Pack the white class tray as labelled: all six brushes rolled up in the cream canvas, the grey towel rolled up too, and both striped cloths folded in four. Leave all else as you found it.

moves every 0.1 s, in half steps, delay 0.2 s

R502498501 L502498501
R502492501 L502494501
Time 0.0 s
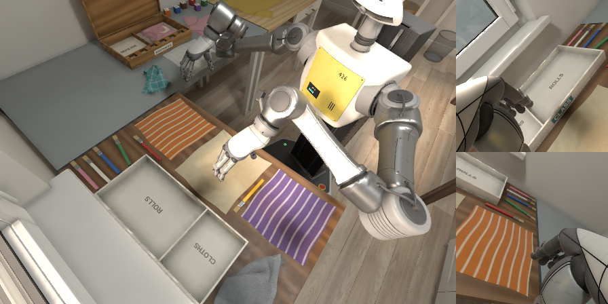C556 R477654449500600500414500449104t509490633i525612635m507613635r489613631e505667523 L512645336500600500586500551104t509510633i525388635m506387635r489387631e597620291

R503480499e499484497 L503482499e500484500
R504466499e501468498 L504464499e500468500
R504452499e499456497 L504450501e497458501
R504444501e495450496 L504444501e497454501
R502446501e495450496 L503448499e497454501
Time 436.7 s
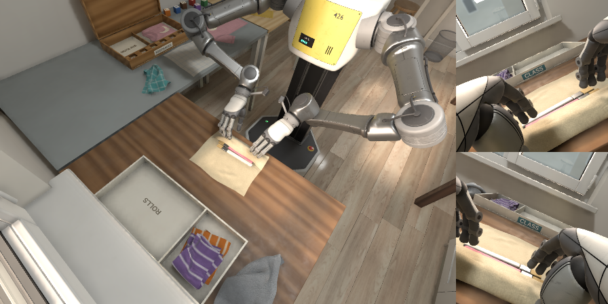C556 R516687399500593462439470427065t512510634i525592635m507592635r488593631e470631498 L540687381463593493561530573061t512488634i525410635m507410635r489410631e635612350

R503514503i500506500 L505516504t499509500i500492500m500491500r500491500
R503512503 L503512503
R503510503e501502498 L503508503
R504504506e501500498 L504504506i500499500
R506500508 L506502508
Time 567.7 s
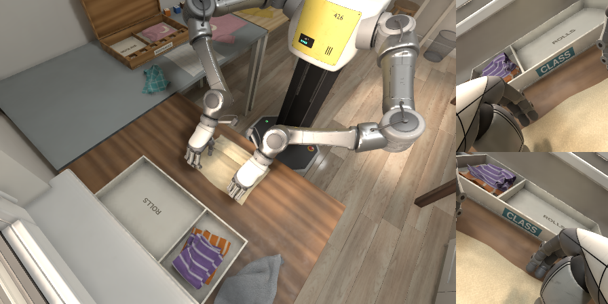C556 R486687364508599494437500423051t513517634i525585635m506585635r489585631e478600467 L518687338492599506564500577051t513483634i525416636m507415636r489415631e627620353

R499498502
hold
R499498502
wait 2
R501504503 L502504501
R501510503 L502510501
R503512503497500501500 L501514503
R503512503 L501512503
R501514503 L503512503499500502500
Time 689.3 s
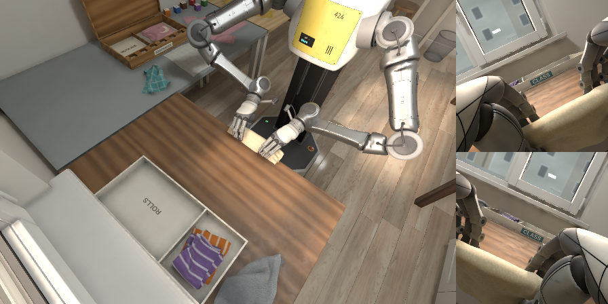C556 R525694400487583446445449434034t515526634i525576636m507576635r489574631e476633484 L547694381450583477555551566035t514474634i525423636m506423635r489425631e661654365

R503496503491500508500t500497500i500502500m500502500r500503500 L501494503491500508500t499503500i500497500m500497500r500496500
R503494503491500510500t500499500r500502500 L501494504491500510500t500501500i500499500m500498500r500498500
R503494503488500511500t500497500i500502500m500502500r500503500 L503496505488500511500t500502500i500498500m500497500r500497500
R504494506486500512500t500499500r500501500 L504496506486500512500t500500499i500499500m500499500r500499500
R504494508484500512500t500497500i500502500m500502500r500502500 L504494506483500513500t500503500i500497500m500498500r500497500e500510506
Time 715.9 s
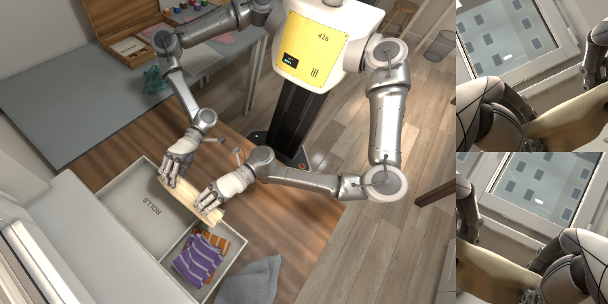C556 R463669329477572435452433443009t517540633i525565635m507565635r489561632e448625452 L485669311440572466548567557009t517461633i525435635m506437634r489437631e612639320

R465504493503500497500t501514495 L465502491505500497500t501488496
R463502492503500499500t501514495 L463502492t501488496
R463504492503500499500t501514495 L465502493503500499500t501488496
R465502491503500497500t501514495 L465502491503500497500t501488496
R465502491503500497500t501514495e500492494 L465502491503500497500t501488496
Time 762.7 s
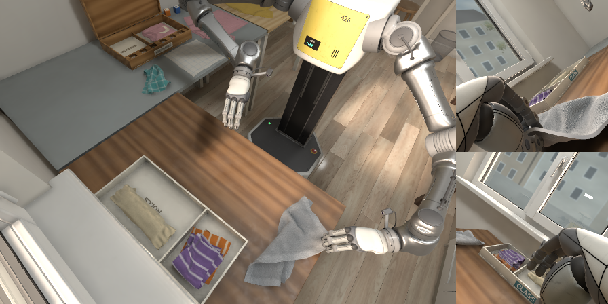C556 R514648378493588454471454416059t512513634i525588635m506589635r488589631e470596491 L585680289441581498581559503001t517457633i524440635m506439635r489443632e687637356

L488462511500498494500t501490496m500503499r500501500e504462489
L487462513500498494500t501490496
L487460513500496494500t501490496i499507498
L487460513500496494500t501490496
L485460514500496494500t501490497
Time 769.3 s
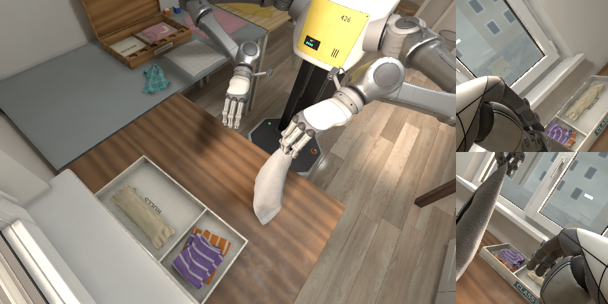C556 R514648378493588454471454416059t512513634i525588635m506589635r488589631e470596491 L542613329471594483581534547000t517457634i525442635m506441635r489446632e665591344

Lt501487495
Lt501487495
Lt501487495
Lt501487496
Lt501487496
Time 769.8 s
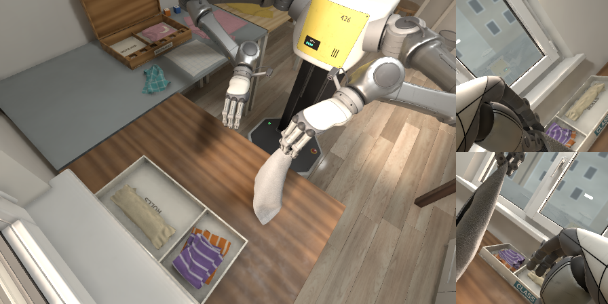C556 R514648378493588453471454416059t512513634i525588635m506589635r488589631e470596491 L542613329471594483581534547000t517457634i525442635m507441635r489446632e665591344

Lt501487495
Lt501487495r500501500
Lt501487495m500504498
Lt501487495
Lt501487495
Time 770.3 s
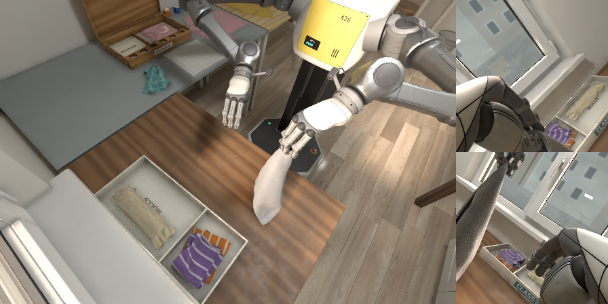C556 R514648378493588454471454416059t512513634i525588635m506589635r488589631e470596491 L542613329471594483581534547000t517456634i525441635m507441635r489447632e665591344

Lt501487495
Lt501487495
Lt501487495
Lt501487495
Lt501487496
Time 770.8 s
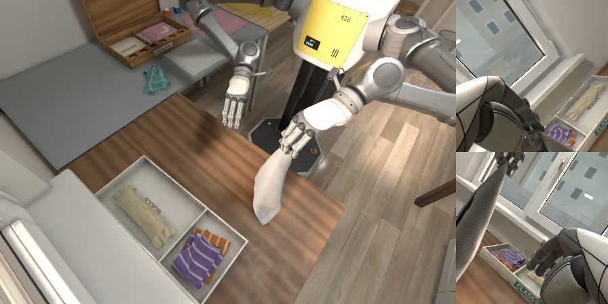C556 R514648378493588454471454416059t512513634i525588635m506589635r488589631e470596491 L542613329471594483581534547000t517457634i525442635m507442635r489447632e665591344

L501490504500498500500t501487496
L498478508499496502500t501487495
L495470509499494502500t501487495
L495468509499494502500t501487495
L497466510500494500500t501487495
L497468510498494499500t501487495
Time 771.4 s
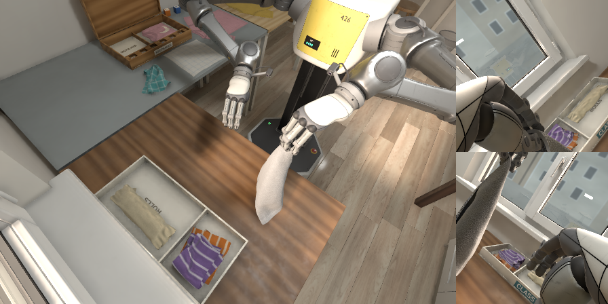C556 R514648378493588454471454416059t512513634i525588635m506589635r488589631e470596491 L541609330470594482579535550000t517457634i525441635m507441635r489447632e663589344

L497468510497494501500t501487495
L497470510499494502500t501487495
L498468508500494500500t501487495e485482501
L496468507500494500500t501487495e487478502
L495468509499494502500t501487495
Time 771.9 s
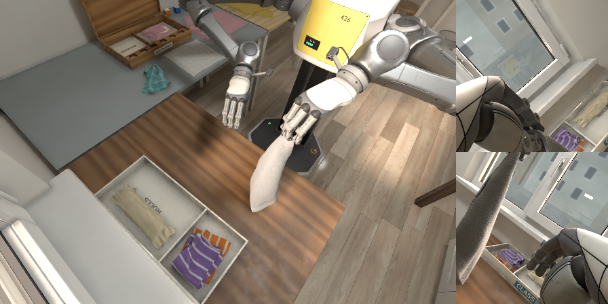C556 R514648378493588454471454416059t512513634i525588635m506589635r488589631e470596491 L540601332471593479576536554000t517457634i525442635m507441635r489447632e660585344

L497468510497496501500t501487496
L497468510497496501500t501487496
L498468508499494502500t501487495
L498468508500494500500t501487495
L498468508498494499500t501487495
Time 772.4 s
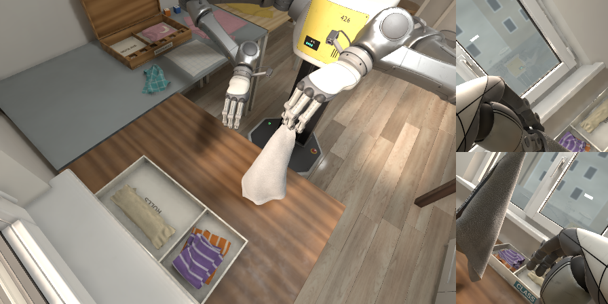C556 R514648378493588453471454416059t512513634i525588635m506589635r488589631e470596491 L538593334471593477573537557000t517456634i525441635m507441635r489447632e657580345

L498478508t501487495
L498490506499498502500t501487495
Lt501487495
Lt501487495
Lt501487495
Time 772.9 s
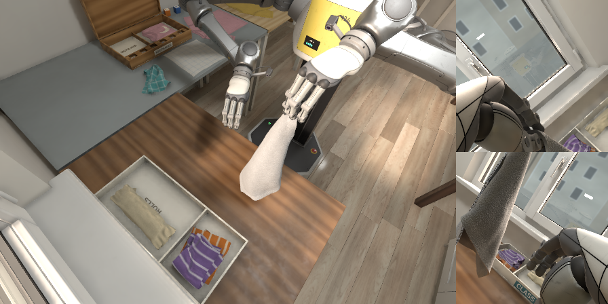C556 R514648378493588453471454416059t512513634i525588635m506589635r488589631e470596491 L537588335471593475571538560000t517457634i525442635m507441635r489447632e654578345

Lt501487495
Lt501487495
L504498501t501487496
Lt501487496m499504499
Lt501487495
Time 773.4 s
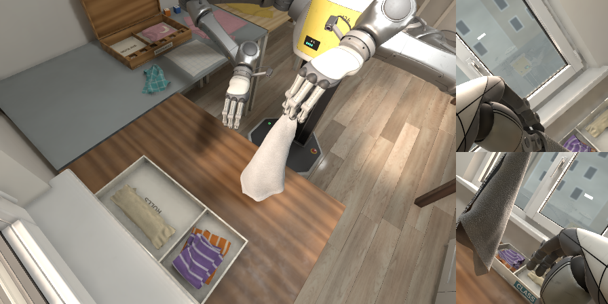C556 R514648378493588453471454416059t512513634i525588635m506589635r488589631e470596491 L537588335471593475571538560000t517457634i525442635m507441635r489447632e654578345

Lt501487495
Lt501487495
Lt501487495
Lt501487495
Lt501487495
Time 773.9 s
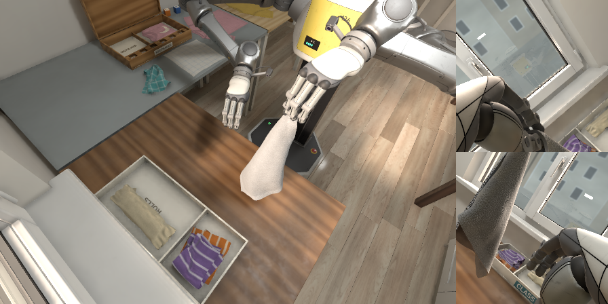C556 R514648378493588453471454416059t512513634i525588635m506589635r488589631e470596491 L538588334471593476571538560000t517457634i525442635m506442635r489447632e655578345

Lt501487495
Lt501487495
Lt501487495
Lt501487495
Lt501487495
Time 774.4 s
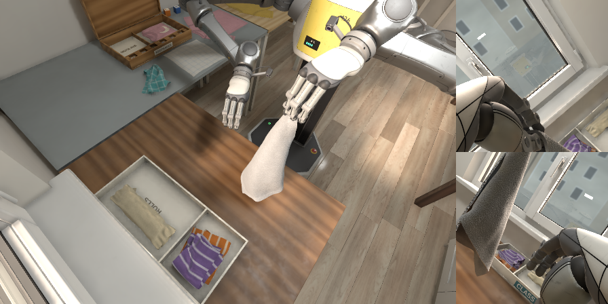C556 R514648378493588453471454416059t512513634i525588635m506589635r488589631e470596491 L538588334471593475571538560000t517457634i525442635m506442635r489447632e655578345

Lt501487495
Lt501487495
Lt501487495
Lt501487495
Lt501487495
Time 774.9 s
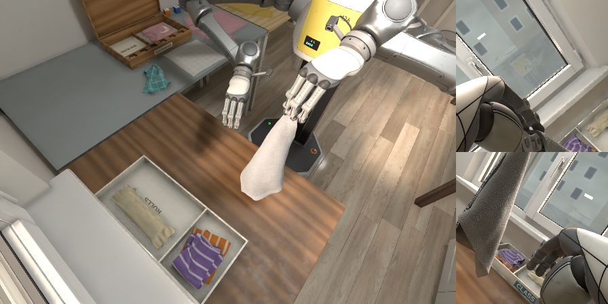C556 R514648378493588453471454416059t512513634i525588635m506589635r488589631e470596491 L538588334471593475571538560000t517457634i525442635m506442635r489447632e655578345

Lt501487495
Lt501487495
Lt501487495
Lt501487495
Lt501487495
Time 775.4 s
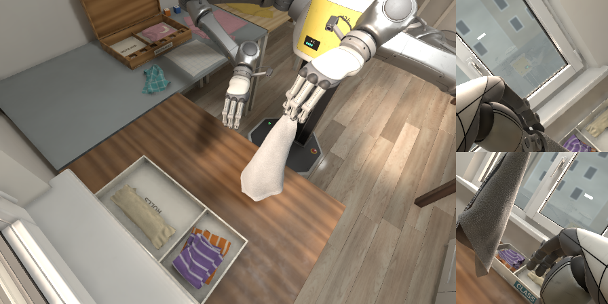C556 R514648378493588453471454416059t512513634i525588635m506589635r488589631e470596491 L538588334471593475571538560000t517457634i525442635m506442635r489447632e655578345

Lt501487495
Lt501487495
Lt501487495
Lt501487495
Lt501487495
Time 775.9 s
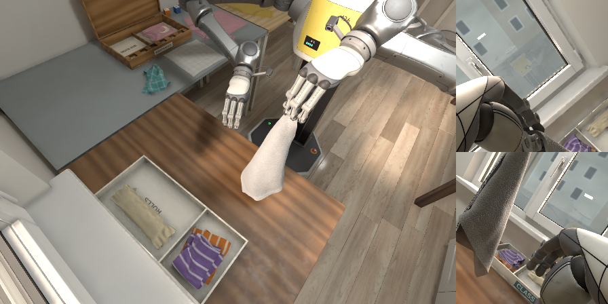C556 R514648378493588453471454416059t512513634i525588635m506589635r488589631e470596491 L538588334471593475571538560000t517457634i525442635m506442635r489447632e655578345

Lt501487495
Lt501487495
Lt501487496
Lt501487496
Lt501487495
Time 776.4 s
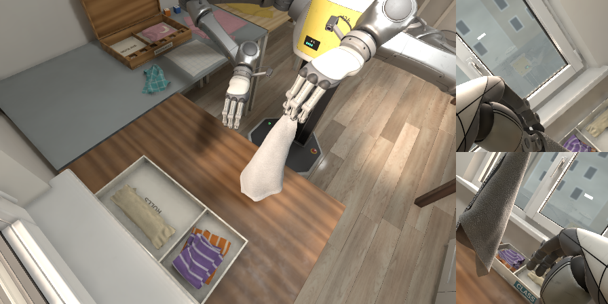C556 R514648378493588453471454416059t512513634i525588635m506589635r488589631e470596491 L538588334471593475571538560000t517457634i525442635m506442635r489447632e655578345

Lt501487495
Lt501487495
Lt501487495
Lt501487495
Lt501487495
Lt501487495
Lt501487495
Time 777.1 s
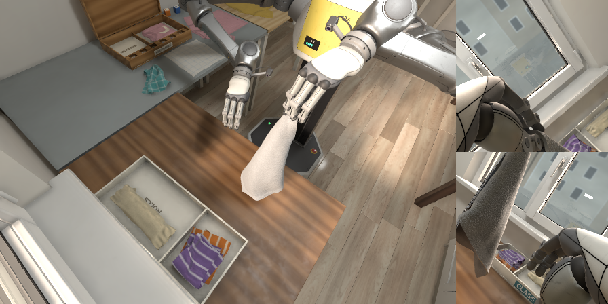C556 R514648378493588453471454416059t512513634i525588635m506589635r488589631e470596491 L538588334471593475571538560000t517457634i525442635m506442635r489447632e655578345

Lt501487495
Lt501487495
R504498501501500498500t500501500i500499500m500499500r500499500 Lt501487495
R508498501501500490500t500504500i500497500 Lt501487495
R515500500500502479500t500501500i500499500 Lt501487495
R517500499500504475500t500503500i500498500m500499500r500498500 Lt501487495
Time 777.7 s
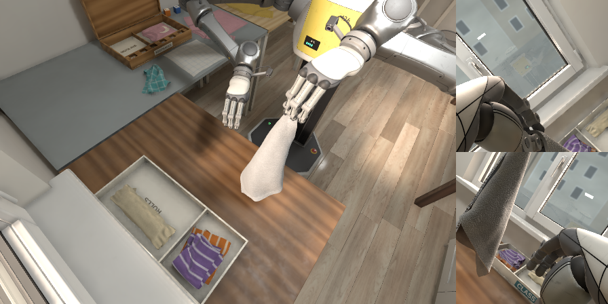C556 R515648378496589454470455416057t513514634i525587635m506588635r488588631e470596491 L538588334471593476571538560000t517457634i525442635m506442635r489447632e655578345

R517500499500504473500t500508499i500496500m500497500r500497500 Lt501487495
R518502497498504472500t500502500i500498500 Lt501487495
R518502497498506474500t500505500i500496500m500497500r500498500 Lt501487495
R518504497498506474500t500498500i499500500 Lt501487495
R518502497496508473500t500499500i500499500r500498500e501520496 Lt501487496
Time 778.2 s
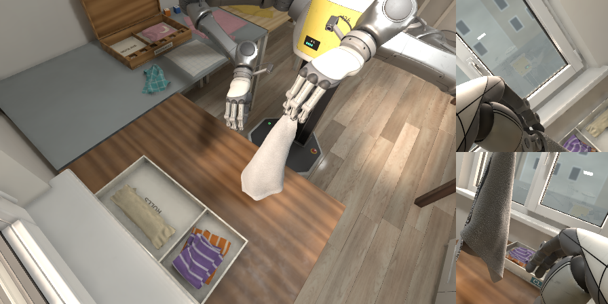C556 R520649377516587453456464418048t513519634i525583635m506585635r489585631e470601492 L538588334471593476571538560000t517457634i525442635m506442635r489447632e655578345

R518504497495510475500t500499500m500499500e501524496 Lt501487496
R518502497495510477500t500501500i500499500m500498500e503534497 Lt501487495e498498499
R516502495495510475500t500503500i500498500m500499500r500498500 Lt501487495
R516504495493510475500t500508499i500496500m500498500r500498500 Lt501487495
R518506495493512477500t500501500i500499500m500499500 Lt501487495
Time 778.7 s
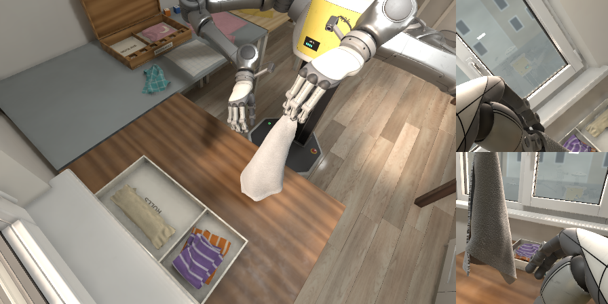C556 R525649376532579448442474423046t514520634i525582635m506582635r489583631e470608492 L538588334471592475570538560000t517457634i525442635m506442635r489447632e655577346

R518504495492514479500t500505500i500497500m500497500r500498500 Lt501487495
R519506494490514478500t500498500i500501500m500498500 Lt501487495
R519506494490514478500t500499500i500499500 Lt501487495
R521506494490516478500r500499500e516554488 Lt501487495
R521508494490518480500m500499500r500498500e519556487 Lt501487495
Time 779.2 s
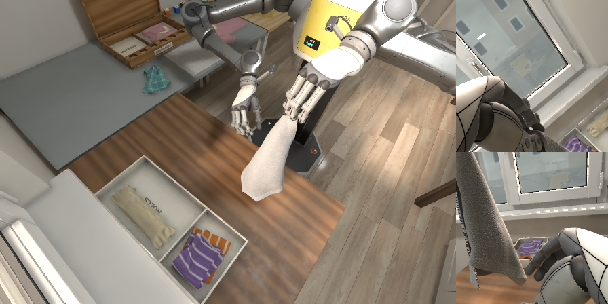C556 R530651373541567438428482433040t514523634i525579635m506580635r489581631e473622490 L538588334471593476571538560000t517457634i525442635m506442635r489447632e655578345

R520508492487518481500t500504500i500498500e523560487 Lt501487495
R521508492487518481500t500501500i500499500 Lt501487495
R521508492487518481500t500503500i500498500m500499500 Lt501487495
R523508493487520481500t500499500i500499500r500499500e543582484 Lt501487495
R523508493487522483500m500499500e557598487 Lt501487495
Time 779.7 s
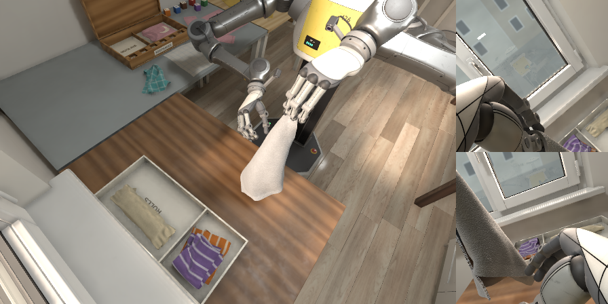C556 R536653370541552425415491448037t514525634i525577635m506579635r489579631e480638487 L538588334471593476571538560000t517457634i525442635m506442635r489447632e655578345

R522508490484522484500t500499500m500499500r500499500e567602488 Lt501487495
R522508490484522484500m500499500e577600489 Lt501487495
R522510490486522485500t500501500e579590490 Lt501487495
R514506494490514491500e553554492 Lt501487496
Lt501487496
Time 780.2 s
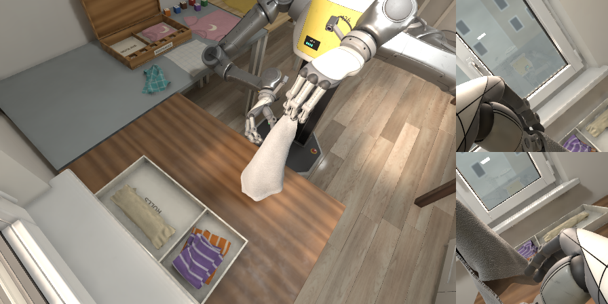C556 R541654367531536412406500466036t514524634i525577635m506577635r489578631e498664484 L538588334471593476571538560000t517457634i525442635m506442635r489447632e655578345

Lt501487495
R499498504 Lt501487495
Lt501487495
Lt501487495
Lt501487495
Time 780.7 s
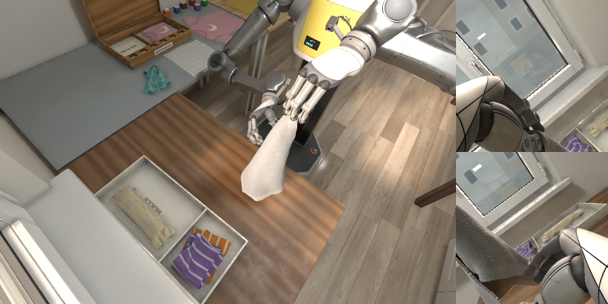C556 R541655366530534411405500468036t514525634i525577635m506577635r489578631e500666484 L538588334471593476571538560000t517457634i525442635m506442635r489447632e655578345

Lt501487495
Lt501487495
Lt501487495
Lt501487495
Lt501487495
R503500497 Lt501487495
R506504481e525518487 Lt501487495
R508508469e538526481 Lt501487495
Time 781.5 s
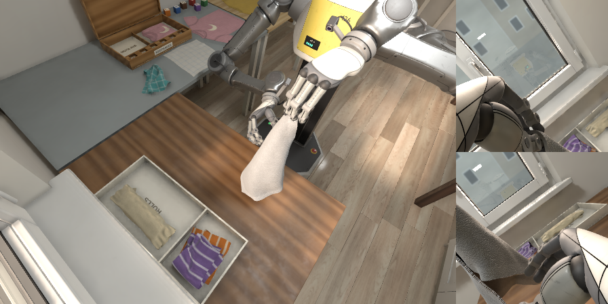C556 R542655366530534411405500468036t514525634i525577635m506577635r489578631e500666483 L538588334471593476571538560000t517457634i525442635m506442635r489447632e655578345

R509508465e531514476 Lt501487495
R509508465e519502473 Lt501487495
R509508465e516498471 Lt501487495
R509508465e516496471 Lt501487495
R509508465e516494471 Lt501487496
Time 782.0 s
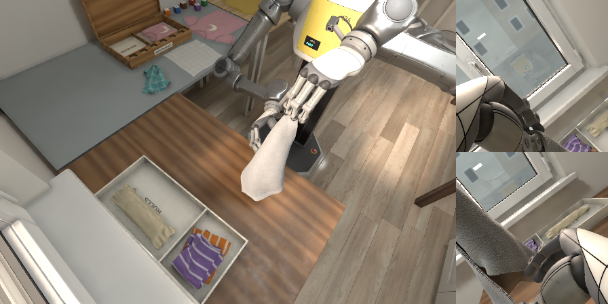C556 R544658356530534411405500468036t514525634i525577635m506577635r489577631e508670477 L538588334471593476570538560000t517457634i525442635m506442635r489447632e655578345

R509508465 Lt501487496
R509508467 Lt501487495
R509508467 Lt501487495
R509508465e533508477 Lt501487495
R509508465e541514477 Lt501487495
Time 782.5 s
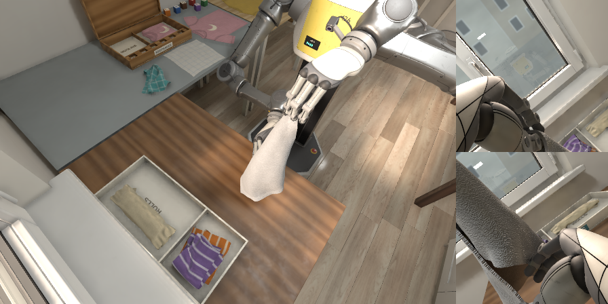C556 R546661346530534411405500468036t514525634i525577635m506577635r489578631e512669470 L538588334471593476570538560000t517457634i525442635m506442635r489447632e655578345

R509508467 Lt501487495
R507506473 Lt501487495
R502502486 Lt501487495
Lt501487495
Lt501487495
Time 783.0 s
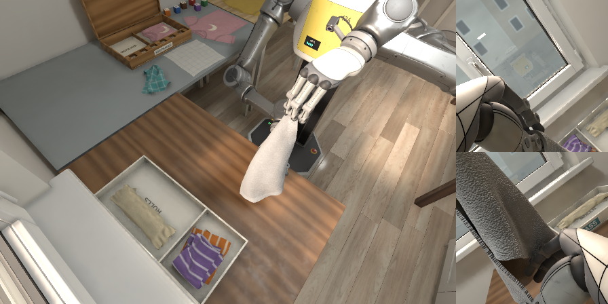C556 R549663337530534411405500468036t514525634i525577635m506577635r489578631e519670464 L538588334471593476570538560000t517457634i525442635m506442635r489447632e655578345

Lt501487495
Lt501487495
Lt501487495
Lt501487495
Lt501487495
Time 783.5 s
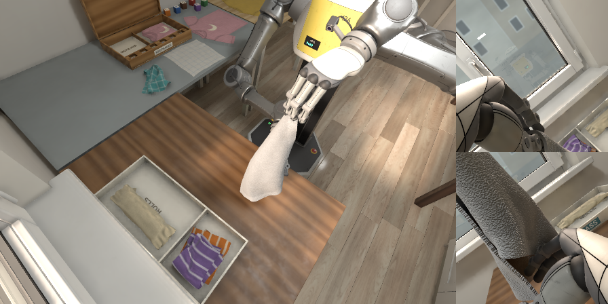C556 R548663337530534411405500468036t514525634i525577635m506577635r489578631e519670465 L538588334471593476570538560000t517457634i525442635m506442635r489447632e655578345

Lt501487495
Lt501487495
Lt501487495
Lt501487496
Lt501487496
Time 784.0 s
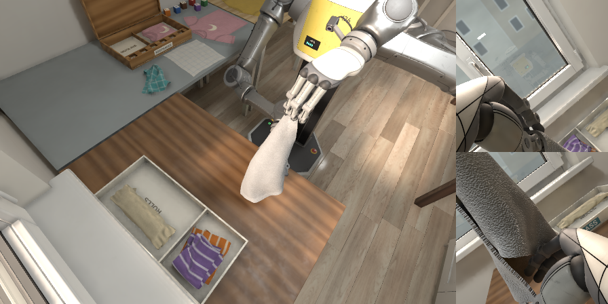C556 R548663337530534411405500468036t514525634i525577635m506577635r489577631e519670465 L538588334471593476570538560000t517457634i525442635m506442635r489447632e655578345

Lt501487495
Lt501487495
Lt501487495
Lt501487495
Lt501487495
Lt501487495
Lt501487495
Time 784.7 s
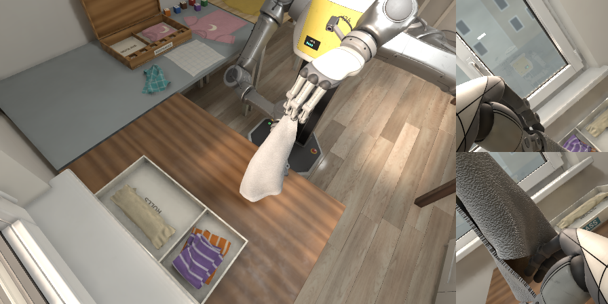C556 R548663337530534411405500468036t514525634i525577635m506577635r489577631e519670465 L538588334471593476570538560000t517457634i525442635m506442635r489447632e655578345

Lt501487495
Lt501487495
R501496503i500499500m500499500r500498500 Lt501487495
R504492501t500502500r500496500 Lt501487495
R508486501t501509498i500495499m500498499r500495500 Lt501487495
R508486501t500502500i500498500m500498500r500498500 Lt501487495
R506490500r500498500 Lt501487495
Rt500507499i500496499m500498500r500497500 Lt501487495
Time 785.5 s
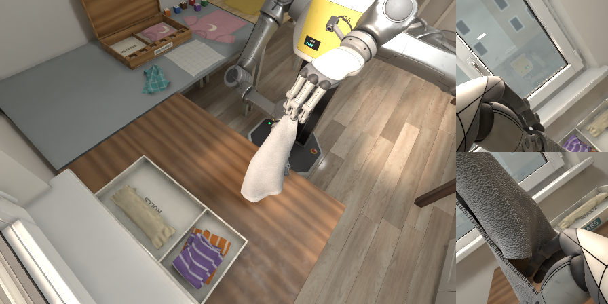C556 R550661337530534411405500468028t515530633i525573635m506575635r489573631e520670463 L538588334471593476570538560000t517457634i525442635m506442635r489447632e655578345

R501496503t500499500i500500501m501500500r500499500 Lt501487495
Rt500501500i500498500m500497500r500499500 Lt501487495
Rt500500501i500498500m500496500r500499500 Lt501487496
Rt500499500i500498499m500501500r500498500 Lt501487496
Rt500508498i500494499m500499499r500496500 Lt501487495
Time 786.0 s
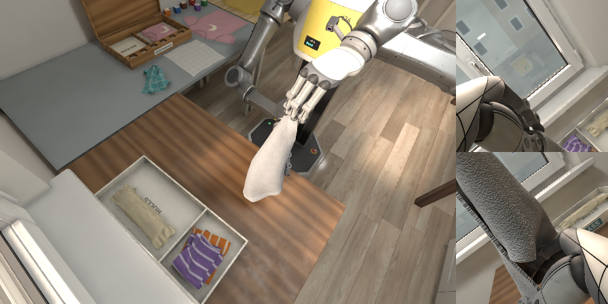C556 R550661337530534411405500468026t515530634i525572635m506573635r489571631e521670463 L538588334471593476570538560000t517457634i525442635m506442635r489447632e655578345

Rt500499500i500501500m500499500r499500500 Lt501487495
Rt500502500i500501500m500499500r500499500 Lt501487495
Rt500510498i499496499m500497500r500498500 Lt501487495
Rt502521493i499489497m500494498 Lt501487495
Rt501519493i499489497m500494498 Lt501487495
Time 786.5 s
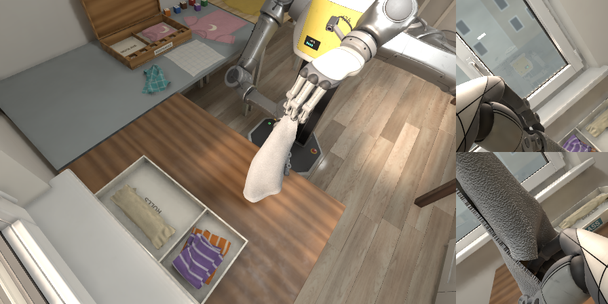C556 R550661337530534411405500468021t516533633i525570635m506571635r488569631e521670463 L538588334471593476570538560000t517457634i525442635m506442635r489447632e655578345

Rt498491503i501506502m500502501r500503500 Lt501487495
Rt497486504m500503502r500501500 Lt501487495
Rt498490504i500504502r500499500 Lt501487495
Rt500505499i499496499m500498500r500495500 Lt501487495
Rt500500501i500499500m500499500r500499500 Lt501487495
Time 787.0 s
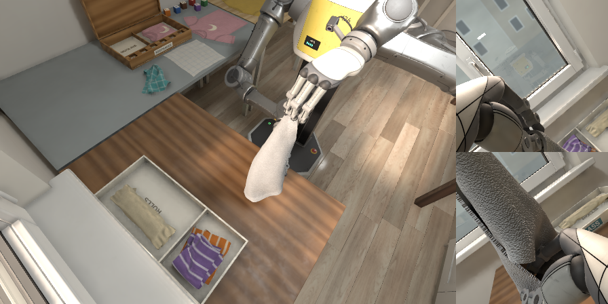C556 R550661337530534411405500468017t516536633i525569635m506569635r489568631e521670463 L538588334471593476570538560000t517457634i525442635m506442635r489447632e655578345

Rt500500501i501498500m500497500r500499500 Lt501487495
Rt500505499i500498500m500499500r500498500 Lt501487495
Rt500500501i500500501r501500500 Lt501487495
Rt500498500i500499500m500499500r500501500 Lt501487495
Rt500498500r500499500 Lt501487495
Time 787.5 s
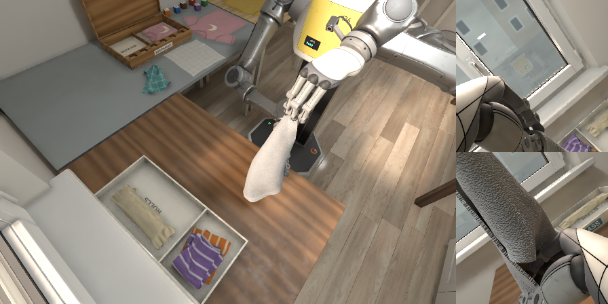C556 R550661337530534411405500468010t517540634i525565635m506566635r489564631e521670463 L538588334471593476570538560000t517457634i525442635m506442635r489447632e655578345

Lt501487495
Rt501506499i500497500r500496500 Lt501487496
Rt500499500i500500501r500499500 Lt501487496
Rt500499500i499500500 Lt501487495
Rt500506498i499496498m500497499r500497500 Lt501487495
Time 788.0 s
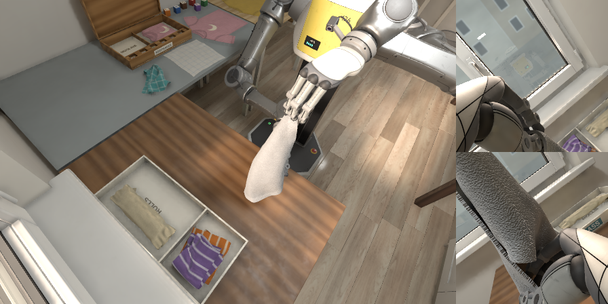C556 R550661337530534411405500468008t517540633i525563635m506565635r489562631e521670463 L538588334471593476570538560000t517457634i525442635m506442635r489447632e655578345

Rt500499501i500499500m500500501r500501500 Lt501487495
Rt499498500i501500500m500501500r500501500 Lt501487495
Rt500505498i500497499m500498499r500498500 Lt501487495
Rt501514495i499492497m500495498r500496500 Lt501487495
Rt501517494i499491497m500494498 Lt501487495
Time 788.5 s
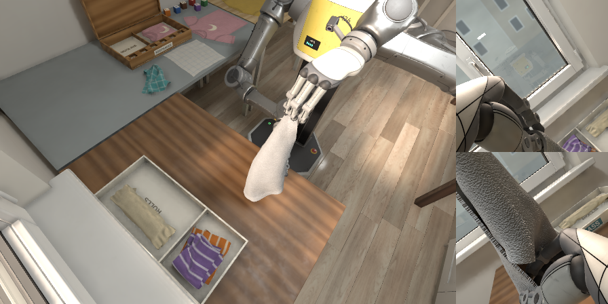C556 R550661337530534411405500468007t517540633i525561635m506565635r489562632e521670463 L538588334471593476570538560000t517457634i525442635m506442635r489447632e655578345

Rt502521491i498488495m500494498 Lt501487495
Rt502522490i498487495 Lt501487495
Rt502522490m499495498 Lt501487495
Rt502522490i498486495m499494498r500499500 Lt501487495
Rt502522490 Lt501487495
Rt502522490i497485494r500499500 Lt501487495
Rt502523490m500493498r500498500 Lt501487495
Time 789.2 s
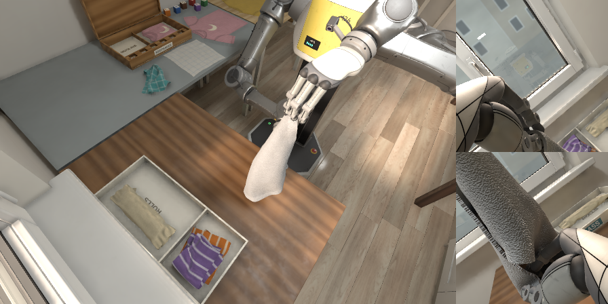C556 R550661337530534411405500468000t518545632i525560635m506561634r489558631e521670463 L538588334471593476570538560000t517457634i525442635m506442635r489447632e655578345

Rt502523489m500493497 Lt501487495
Rt502523489i497484494 Lt501487495
Rt502524489 Lt501487495
Rt502524489m500493497 Lt501487496
Rt502524489i497484493r500499500 Lt501487496
Rt502525489m500492497 Lt501487495
Rt502525489 Lt501487495
Rt503525489 Lt501487495
Rt503525488i496483493r500499500 Lt501487495
Rt503525488m499491496 Lt501487495
Rt503525488 Lt501487495
R498496508502500501500t503525488 L497500503500498500500t501487495
R495496522503498503500t503525488m500491496 L487506502501494498500t501487495
R493496534504498506500t503525488 L479510501503492499500t501487495
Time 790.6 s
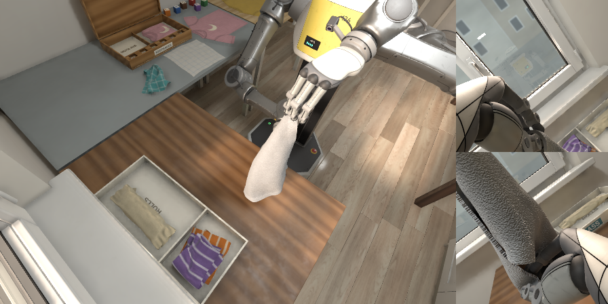C556 R550661337530534411405500468000t518546633i526559636m506560635r489554631e520670463 L538588334471593476570538560000t517457634i525442635m506442635r489447632e654578345

R492496539506498506500t503525488e475496519 L475512500502490501500t501487495
R494494538507496504500t503525488e472492516 L475512500502490501500t501487495
R493492535509496505500t503525488 L477512499503490499500t501487495
R493492535508498507500t503525488 L477512499503490499500t501487495
R493490534508498507500t503525488 L477512499502490501500t501487495
